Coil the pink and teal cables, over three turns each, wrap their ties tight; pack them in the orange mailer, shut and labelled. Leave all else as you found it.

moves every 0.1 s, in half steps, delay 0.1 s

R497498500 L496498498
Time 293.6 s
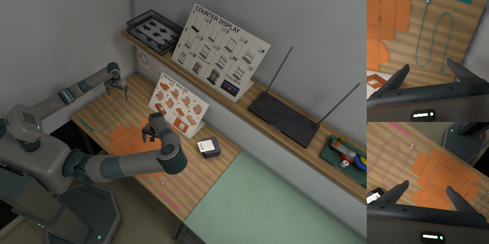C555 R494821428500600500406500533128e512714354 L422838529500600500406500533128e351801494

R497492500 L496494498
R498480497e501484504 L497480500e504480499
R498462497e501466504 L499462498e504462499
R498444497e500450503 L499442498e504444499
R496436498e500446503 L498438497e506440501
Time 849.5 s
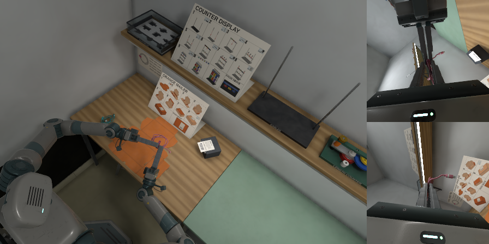C555 R502787409527451583515587547005e534811284 L498787409595500470515588546026e351802436

L499500496451500515500
L498500494424500523500e501490504
L497498492405500528500
L497498492393500532500e499486508
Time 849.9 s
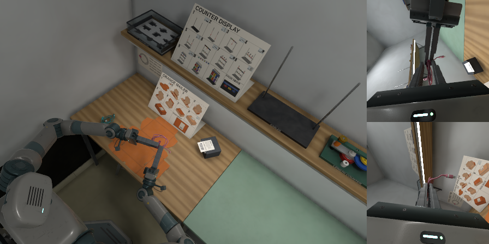C555 R502787409527450583515587547005e534811284 L498787409595500470505599516026e351802436

L497498492391500532503e501486507
L498494494393500532500e502486509
L498492494401500529496
L498494494426500522500
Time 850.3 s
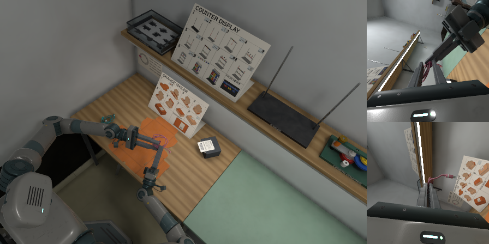C555 R502787409527450583515587547005e534811284 L498787408596500470486588454027e350799437

L499492496454500513496
L499494496479500506500e504496502
L499494496491500502496
hold
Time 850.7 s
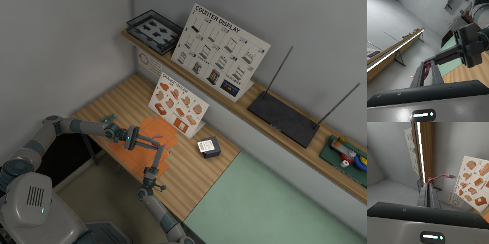C555 R502786409527450582515587548005e534811285 L498787408595500470479571433018e350799438

L499494496499500498497
hold
hold
hold
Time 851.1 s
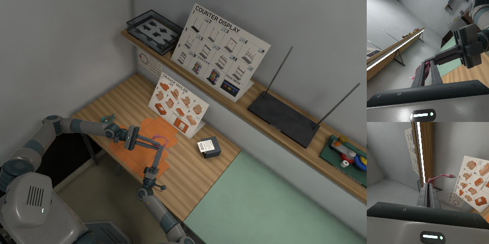C555 R502786409527450582515587548005e534811285 L498787408595500470478570432016e350798438

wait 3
L500494497
L500492497
L501490494
hold
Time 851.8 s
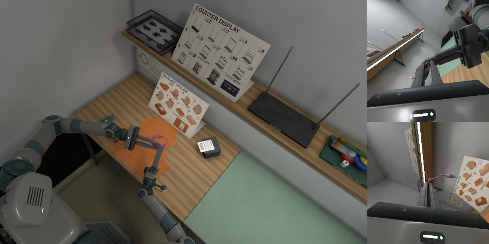C555 R502786409527450582515587548005e534811285 L498787408595500470478570432016e350798438

hold
hold
hold
L499494496503500498512
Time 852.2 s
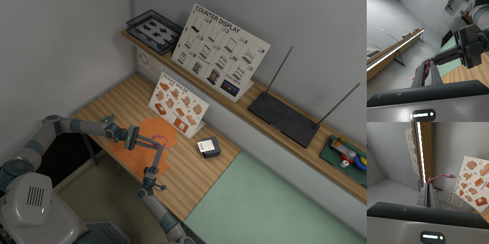C555 R503786409527450582515586548005e534811285 L498787408595500470478570432016e350798438

L499494496511500494516
L499498496539500488500
L499502496567500478503
L499502496595498472500e504502499
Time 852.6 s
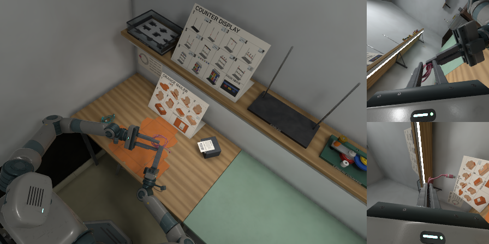C555 R502787409527450583515587547005e534811284 L498786408595500470482579442035e350798438

L499502496607498468503
L499502496613500466500
L499502496609500468500
L496502495595500472500
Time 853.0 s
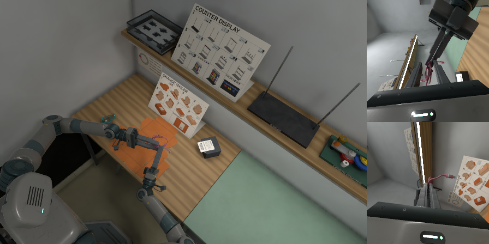C555 R502787409527450583515587547005e534811284 L498787408595499470501600499038e350798438

L496500495572500479500
L496500495543500487500
L498498497521500494500
hold
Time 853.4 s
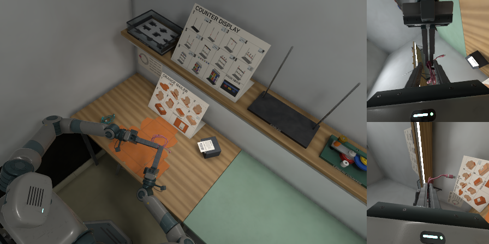C555 R502787409527450583515587547005e534811284 L498788407595500470513591539038e350799438

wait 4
L499498496
L499500496
hold
hold
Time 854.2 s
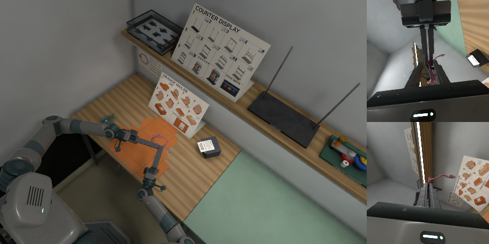C555 R502787409527450583515587547005e534811284 L498788408595500470513591540038e350799438

hold
L501496504508500497506
L504494515515500496500
L507490525
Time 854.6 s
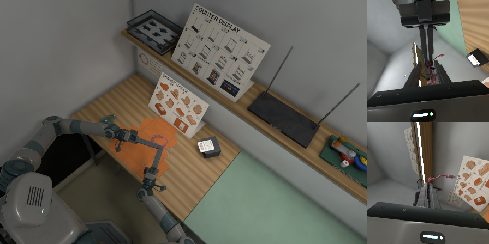C555 R502787409527450583515587547005e534811284 L498788408595499470514590542044e350799437

L509484531
L511478530
L511476527502498499496
L507476515
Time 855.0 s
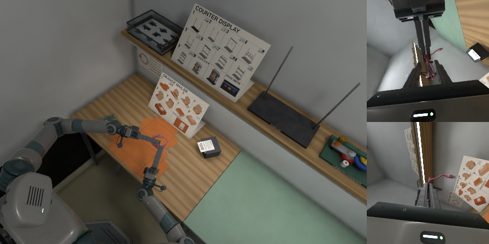C555 R502787409527450583515587547005e534811284 L500785414595500470514588546043e351801437

L502480506500500500496
L498486494500500500500
L496494485500500500496
L494502479e498492504
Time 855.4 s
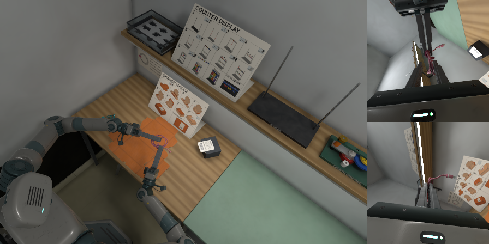C555 R502787409527450583515587547005e534811284 L500783415595500470515588546032e352799438

L492506476500500500496e495494504
L492510473e494496502
L492512473500500500496e494500499
L493514475e496502498
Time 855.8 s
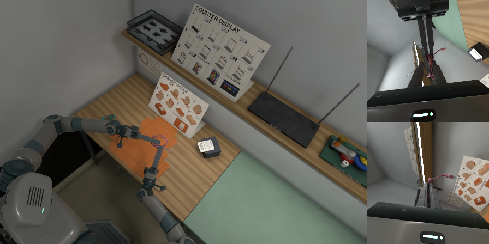C555 R502787409527450583515587547005e534811284 L499784411595500470515588546024e351797439

L493512478500500500496e498504497
L495510484e500506497
L497506490500500500496e503506498
Le503506498
